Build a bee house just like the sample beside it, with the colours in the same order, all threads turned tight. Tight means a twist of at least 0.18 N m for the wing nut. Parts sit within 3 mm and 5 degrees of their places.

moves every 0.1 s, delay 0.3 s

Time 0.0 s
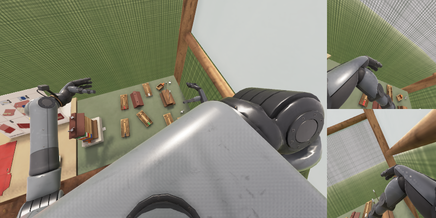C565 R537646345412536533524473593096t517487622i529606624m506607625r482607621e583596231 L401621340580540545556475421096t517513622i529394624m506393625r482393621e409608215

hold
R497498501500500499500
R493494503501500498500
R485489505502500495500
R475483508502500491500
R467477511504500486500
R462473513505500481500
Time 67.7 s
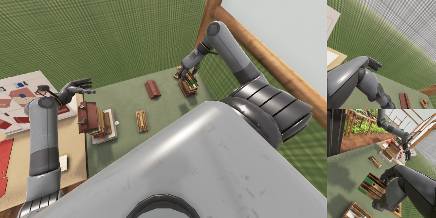C565 R538621362499600500408499460053t517512623i527581625m506581625r487542557e596590298 L401621340580540545556475421096t517513622i529394623m506393625r482393621e409608215

R506504507
R501503502
R500502500
hold
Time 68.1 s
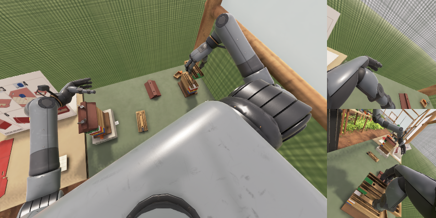C565 R546622371500600499406499465053t517512623i527581625m506581625r487542557e595588301 L401621340580540545556475421096t517513622i529394623m506393625r482393621e409608214

hold
hold
R499501499501501501500
R499503498502501502500
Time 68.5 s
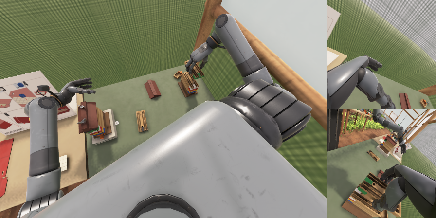C565 R546623371500600500406500465053t517512623i527581625m506581625r487542557e595588301 L401621340580540545556475421096t517513622i529394623m506393625r482393621e409608215

R500504498
R500505499
R500506500
R500506500
R500505500
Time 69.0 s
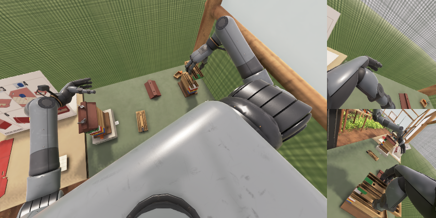C565 R546624370498600502406499466053t517512623i527581625m506581625r487542557e595589299 L401621340580540545556475421096t517513622i529394623m506393625r482393621e409608215

R500504500
hold
hold
hold
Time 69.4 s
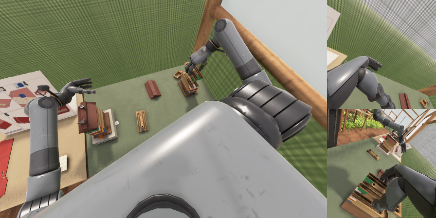C565 R546627370498600501406499466053t517512623i527581625m506581625r487542557e595590299 L401621340580540545556475421096t517513622i529394623m506393625r482393621e409608214

R499507499
R499515499
R500523500
R500528500
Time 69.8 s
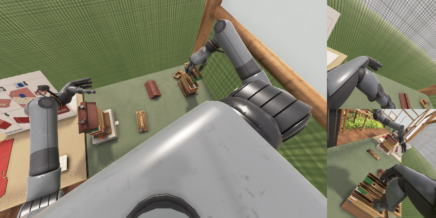C565 R546627371498600502406499466053t517512623i527581625m506581625r487542557e595590299 L401621340580540545556475421096t517513622i529394623m506393625r482393621e409608215

R500527500
R500523500t501510499i500495500m500495499
R500515500t500503500i500498500m500498500
R500507500t500499500i500501500m500501500
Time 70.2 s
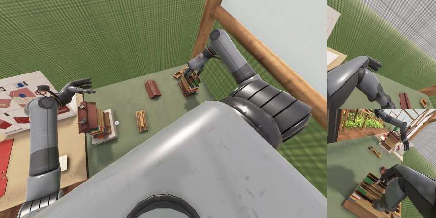C565 R546638370498600501406499465053t517512623i527581625m506581625r487542557e594593298 L401621340580540545556475421096t517513622i529394623m506393625r482393621e409608215

Rt500499500i500501500m500501500
Rt500499500i500502500m500502500
Rt500498500i500503500m500503500
Rt500495500i501506500m500506500r500499501
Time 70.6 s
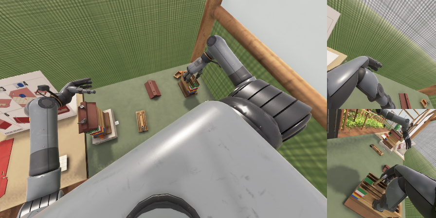C565 R546644371498600501406499466056t517510623i527582625m506582625r487542557e592594297 L401621340580540545556475421096t517513622i529394623m506393625r482393621e409608215

Rt500493500i501507500m500507500r500499505
Rt500495500r500499505
Ri500502500r500499506
R500498500r500499505
R500493500
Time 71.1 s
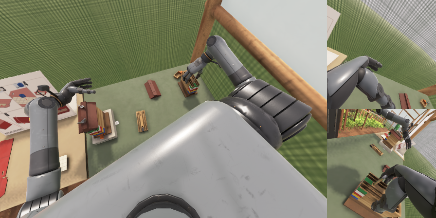C565 R546644371498600501406499466066t516505623i527588625m506588625r487541558e592594297 L401621340580540545556475421096t517513622i529394623m506393625r482393621e409608215

R499485500r500500502
R496477500501501500500r500500501
R489474500502501500500r500500501
R476478498505500501500
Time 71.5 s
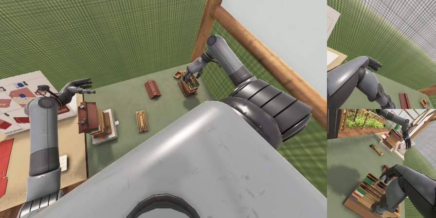C565 R546641370498600501406499465071t516503623i528590625m506591625r487540566e593594298 L401621340580540545556475421096t517513622i529394623m506393625r482393621e409608214

R462485496509500502500
R449494493514501504500
R442500488517502506500
R442503481518502508500
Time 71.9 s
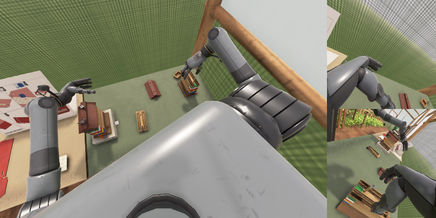C565 R540632371498600506406500466071t516503623i528590625m506591625r487540566e593593298 L401621340580540545556475421096t517513622i529394623m506393625r482393621e408608215

R444504476517502511500
R447506473513501512500
R451507471507501511500e485519475
R454508469501501509500e483517480
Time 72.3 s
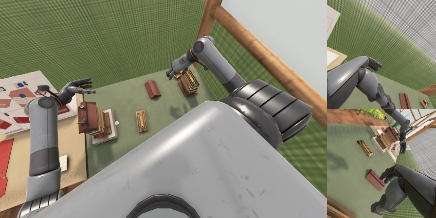C565 R517631366491595529405500468071t516503623i528590625m506591625r487540567e590599291 L401621340580540545556475421096t517513622i529394623m506393625r482393621e409608214

R457510467496500506500e483514487
R460512464491500502500e482513493
R462514462487501499500e480513498
R464516461485501495500e478512502
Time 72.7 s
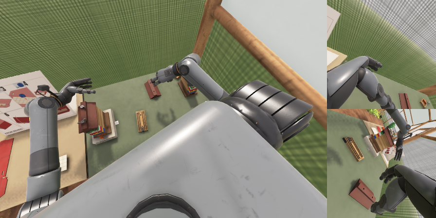C565 R492634353476589539405488470071t516503623i528590625m506591625r487540567e583609279 L401621340580540545556475421096t517513622i529394623m506393625r482393621e409608215

R468519459484501492500e476511502
R471522456485502490500
R475524454487502489500
R480527453489501490500
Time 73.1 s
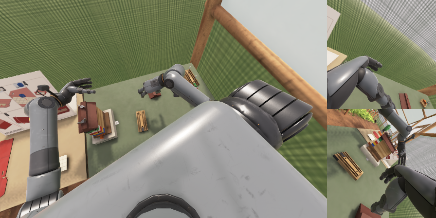C565 R477640338479595524405486474071t516503623i528590625m506591625r487540567e575613279 L401621340580540545556475421096t517513622i529394623m506393625r482393621e409608215

R485528457492500492500
R491528464496500495500
R495524474
R497516486
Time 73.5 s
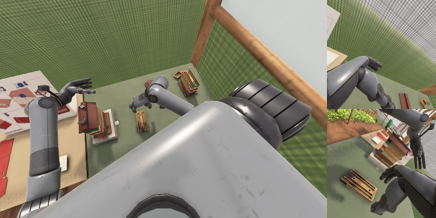C565 R467651317495600504403496478071t516503623i528590625m506591625r487540567e566617278 L401621340580540545556475421096t517513622i529394623m506393625r482393621e409608215

R499509494500500500500
hold
hold
hold
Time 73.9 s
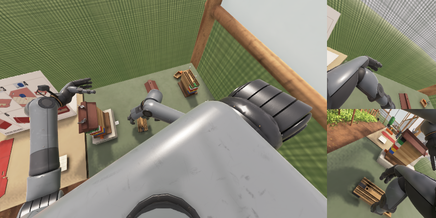C565 R464662305500600501402500478071t516503623i528590625m506591625r487540567e565618272 L401621340580540545556475421096t517513622i529394623m506393625r482393621e409608215

R501505500499500500500t500502500i500498500m500498500
R502510500t500504500m500499500e499501497
R502514501t501508500i500496500m500496499r500500498
R501515501t500504500i500496500m500496500r500500501
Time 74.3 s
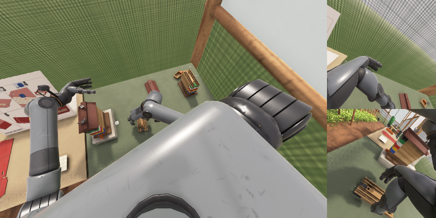C565 R464662305500600501402500478071t516503623i528590625m506591625r487540567e565618272 L401621340580540545556475421096t517513622i529394623m506393625r482393621e409608215

R500512500t500505500i500495500m500495500r500500501
R500508500t500505500i500495500m500495500r500500501
R500504500i500495500m500495500
Rt500499500i500495500m500495500
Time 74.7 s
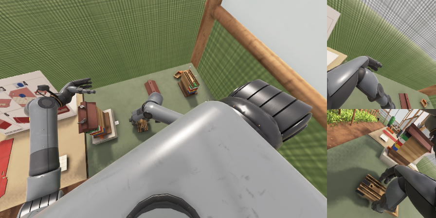C565 R464668305500600500402500478061t517509623i527586625m506587624r487540566e565618271 L401621340580540545556475421096t517513622i529394623m506393625r482393621e409608215

Rt500502500i500499500m500499500
Rt500508500i500498500m500498500r500500498
Rt501515499i500496500m500497499r500500497
Rt501515499i500495500m500495499r500500497
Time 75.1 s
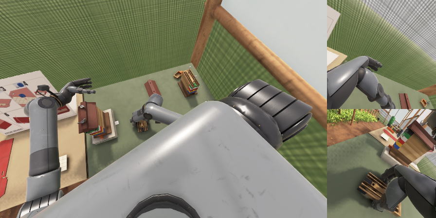C565 R464670305500600500402500478056t517510623i527582625m506582625r487540567e565618272 L401621340580540545556475421096t517513622i529394623m506393625r482393621e409608215

Ri499493500m500493499r500500497
Ri499492499r500500497
Rr500500497
Rr500500497
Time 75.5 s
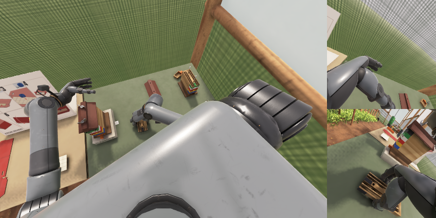C565 R464670305500600500402500478053t517513624i527583625m506583624r487540564e565618271 L401621340580540545556475421096t517513622i529394623m506393625r482393621e409608215

hold
R500497500r500501497
R501493501
R502487508
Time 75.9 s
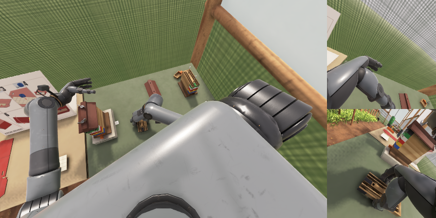C565 R464670305500600500402500478053t517512624i527582624m506582624r487540560e565618271 L401621340580540545556475421096t517513622i529394623m506393625r482393621e409608215

R505482516499499500500r500501499
R509479530
R514479542500499500500e501497523
R518479549
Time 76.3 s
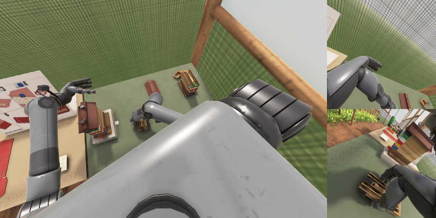C565 R465666308500600500402500478053t517512624i527582624m506582624r487541558e565618274 L401621340580540545556475421096t517513622i529394623m506393625r482393621e409608215

R521479550500499500500
R524479548500498500500
R527479545500498500500
R531479543500498500500e507490522
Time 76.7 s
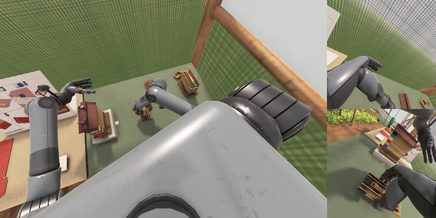C565 R470658323500600500403500477053t517512624i527582624m506582624r487542557e566616282 L401621340580540545556475421096t517513622i529394623m506393625r482393621e409608215

R535478542500498500500e508490519
R539477539500498500500
R543476537500497500500
R546476533
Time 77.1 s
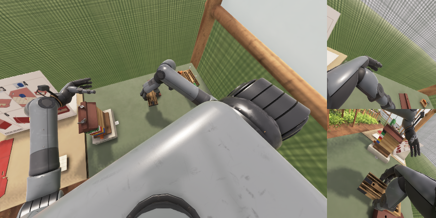C565 R482649343499600500404499474053t517512624i527582624m506582624r487542557e569612293 L401621340580540545556475421096t517513622i529394623m506393625r482393621e409608214

R548477528500498499500
R549478523500498499500
R549479519500498500500e515488503
R551480515500498500500e515489500
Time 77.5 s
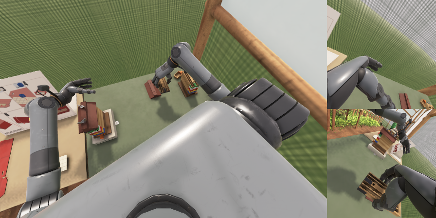C565 R503637361499600500405499470053t517512624i527582624m506582624r487542557e577604302 L401621340580540545556475421096t517513622i529394623m506393625r482393621e409608214

R552480512e522482500
R552481509500499499500e528476499
R549484506e528474497
R538490504e523477497
